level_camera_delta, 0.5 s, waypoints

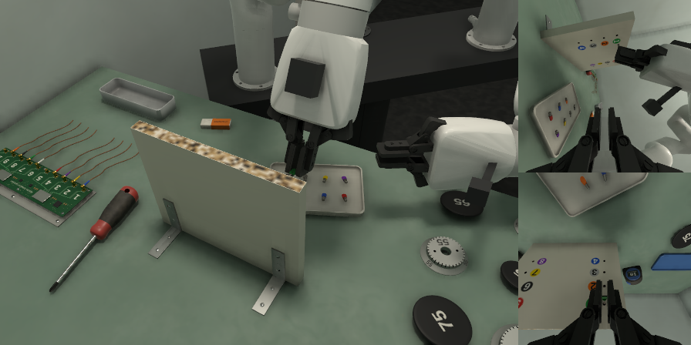R 32 361 389, -23 89 -39, 86 0 -52, 7. L 173 422 446, -100 0 2, 0 -98 17, 10. Camera 1339, -4 71 71, 100 6 0

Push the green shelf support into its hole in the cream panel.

R499500499500499499493 L500500500
